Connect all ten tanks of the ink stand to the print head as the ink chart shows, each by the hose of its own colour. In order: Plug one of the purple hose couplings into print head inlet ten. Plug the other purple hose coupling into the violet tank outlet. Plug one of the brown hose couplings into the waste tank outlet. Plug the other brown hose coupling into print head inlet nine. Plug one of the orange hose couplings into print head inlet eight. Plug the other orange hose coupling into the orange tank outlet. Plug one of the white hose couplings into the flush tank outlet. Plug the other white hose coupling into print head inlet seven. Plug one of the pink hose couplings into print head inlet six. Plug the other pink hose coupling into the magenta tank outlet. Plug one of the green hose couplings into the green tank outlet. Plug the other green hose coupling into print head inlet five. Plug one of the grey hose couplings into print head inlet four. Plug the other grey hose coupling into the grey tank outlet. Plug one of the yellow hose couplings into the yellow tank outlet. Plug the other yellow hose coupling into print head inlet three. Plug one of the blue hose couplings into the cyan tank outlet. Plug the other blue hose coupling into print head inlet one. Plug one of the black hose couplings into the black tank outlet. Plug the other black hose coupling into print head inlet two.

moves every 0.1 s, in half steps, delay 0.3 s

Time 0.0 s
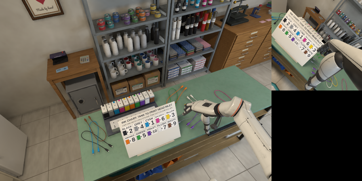C547 R575703371500600499442501582136t521485675i530648677m506649678r482650673l460647646e592628245

hold
R500494500
R500480500e500482500
R500464500e500464500
R500452500e500456500
R500452500e500458500
R502454500e500458500
R502464500e500458500
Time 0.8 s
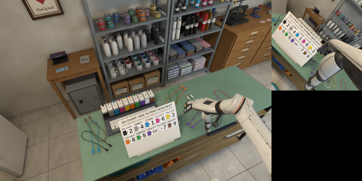C547 R575698371500600499442500582136t521485675i530648677m506649678r482650673l460647646e592624245

R500482500e500470502
hold
hold
hold
hold
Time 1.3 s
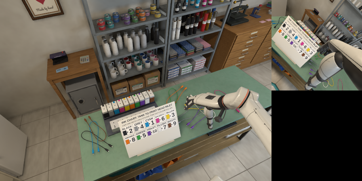C547 R575689371500600499442501582136t521484675i530648677m506649678r482650673l460647646e592614245

hold
Ri499500500m500495500
Ri496500500m500466495r500478502l501493503
Ri494500500m501428470r501439488l503462509
Ri493500499m502426443r503412448l509419487
Rm503453439r503433425l509417448
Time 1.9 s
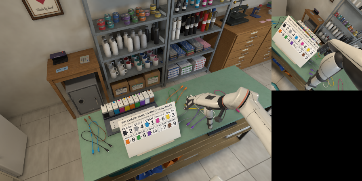C547 R575689371500600499442501582136t521485675i529649677m506646678r482649673l460647646e592614245

Rm502482462r502471437l506450435
Rm501496487r501497470l501490455
Rm500498492l500502482
Rr501500497l501501494
Rl501500497 B501505496
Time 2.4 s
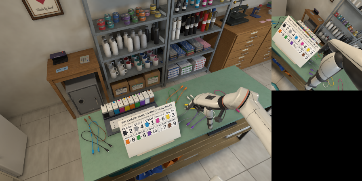C547 R575689371500600499443500582098t521484675i522643678m508563612r485557599l469553596e592614245

Rr500500499l501500498 B502517489
B505530480
B507542473
B509552466
B510559461
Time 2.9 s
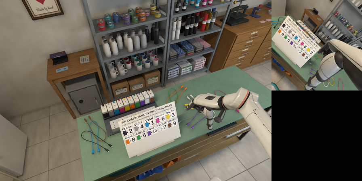C547 R574689370499600499444501583097t521484675i522643678m508562605r486557594l470555585e589614244

B511560460
R500500500 B510559461
B510555463
B508548468
B506538474
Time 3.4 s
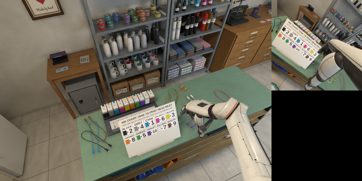C547 R561689360500600499456500590097t521484675i522643678m508562605r486557594l470555585e561614234

B504526482
B502513491
B501506498
B500510501
B500519501
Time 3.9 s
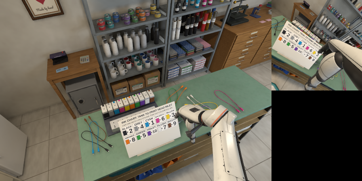C547 R552689355500600499465500594097t521484675i522643678m508562605r486557594l470555585e537614229

B500529500
B500538500
B500545500
B500551500
B500557500
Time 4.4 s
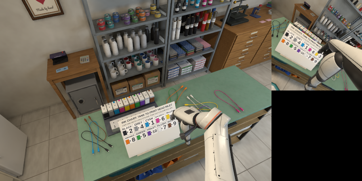C547 R544689352499600499465501594097t521484675i522643678m508562605r486557594l470555585e529614227

B500562501
B500566501
B500569500
B500569500
B500570500
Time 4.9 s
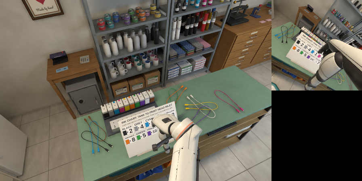C547 R515689342499600499465501594097t521484675i522643678m508562605r486557594l470555585e502614217

B500569500
B500567500
B500564500
B500558500
B500554500
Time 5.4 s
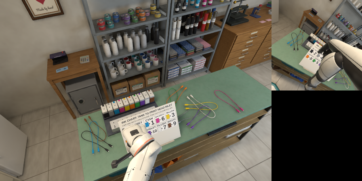C547 R480689328500600499465501594097t521484675i522643678m508562605r486557594l470555585e467614203

B500546500
B500540500
B500531500
B500522500
B500514500
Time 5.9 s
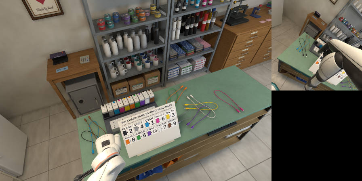C547 R452689318500600499465501594097t521484675i522643678m508562605r486557594l470555585e438614192

B500506500
B500504497
B500508490
B500514483
B500520476
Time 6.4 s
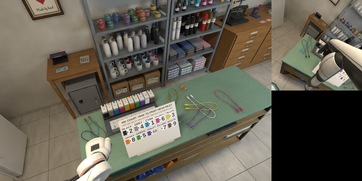C547 R444689315500600499465501594097t521484675i522643678m508562605r486557594l470555585e428614189

B500526469
B501531463
B502535457
B502540451
B502545446
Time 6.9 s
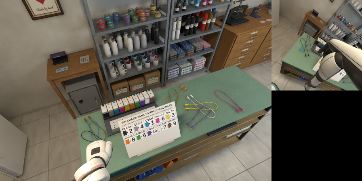C547 R445689311499600499473501596097t521484675i522643678m508562605r486557594l470555585e419614187

B502550440
B503553435
B504556431
B504561427
B504563424
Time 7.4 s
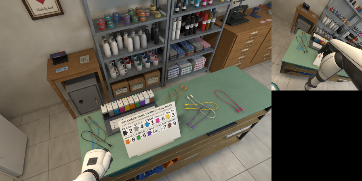C547 R444689302499600499493500600097t521484675i522643678m508562605r486557594l470555585e395614186

B505565421
B506568418
B505568418
B505569415
B505569416
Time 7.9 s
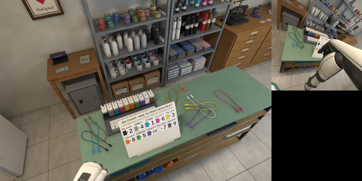C547 R440689290499600500521500598097t521484675i522643678m508562605r486557594l470555585e361614192

B505569416
B506569416
B506569417
B505568418
B504565421
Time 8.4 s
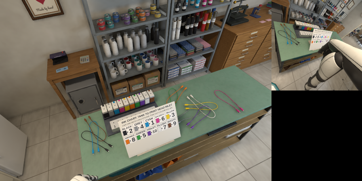C547 R432689278499600500551500586097t521484675i522643678m508562605r486557594l470555585e326614210

B504563424
B504560426
B504556431
B504553436
B503551439
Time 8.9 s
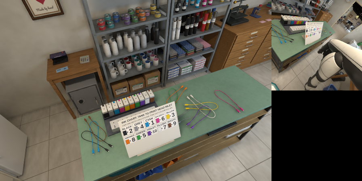C547 R421689271499600500574500567097t521484675i522643678m508562605r486557594l470555585e299614237

B502545445
B501540451
B501536456
B501531463
B501525470
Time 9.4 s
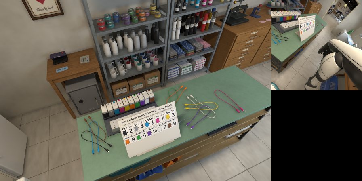C547 R411689267499600500588500548097t521484675i522643678m508562605r486557594l470555585e285614263

B501520475
B501515482
B500509489
B500504496
B500506500
